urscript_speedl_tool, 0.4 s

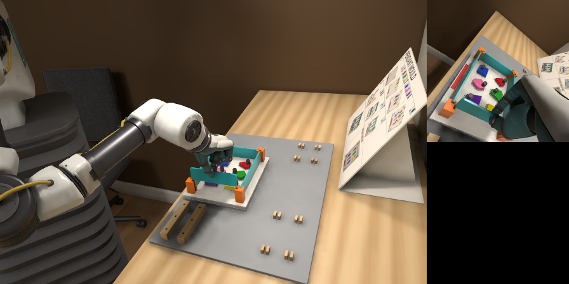R -49 454 658, 3 100 6, 48 -7 87, 0, tips 15 41 124, 16 54 125, 7 45 62, -10 42 56, -22 42 51. Base. Camera 559, -5 49 87, 99 10 0

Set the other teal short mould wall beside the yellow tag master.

speedl(in_tool([0.001, -0.002, 0.010, -0.01, 0.00, 0.01]), a=5)
rq_move(254)
set_thumb([0.000, 0.000, 0.000])
set_index([0.000, 0.000, 0.000])
set_middle([0.000, 0.000, 0.000])
set_ring([0.000, 0.000, 0.000])
set_little([0.000, 0.000, 0.000])
set_base([0.000, 0.000, 0.000])
